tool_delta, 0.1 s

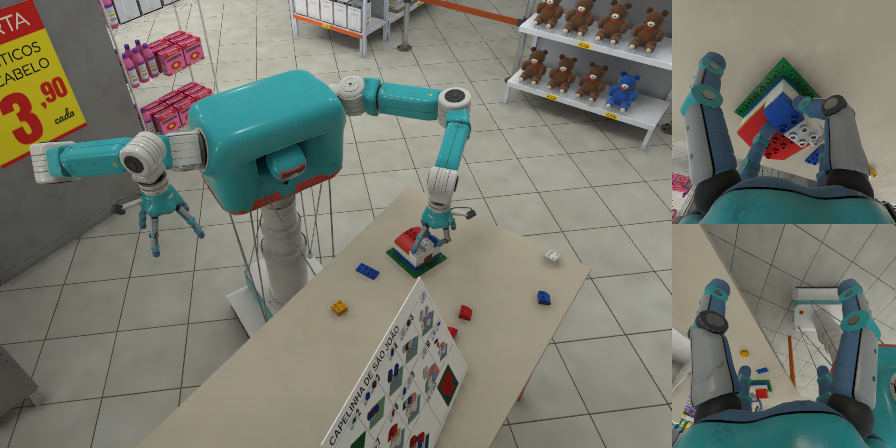R -402 811 823, 0 100 0, 24 -1 97, 126, tips 0 -73 123, 72 0 123, 0 72 123, -72 0 123. L 248 1056 1010, 0 100 1, 58 0 -82, 30, tips 0 21 123, 76 0 121, 0 -22 123, -76 0 122. Base. Camera 1137, -2 70 71, 100 3 0

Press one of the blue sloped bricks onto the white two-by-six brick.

R500500500i500500500m500500500 L500501497500500500504t500502500i501500499m500499500r499500499 B500500500
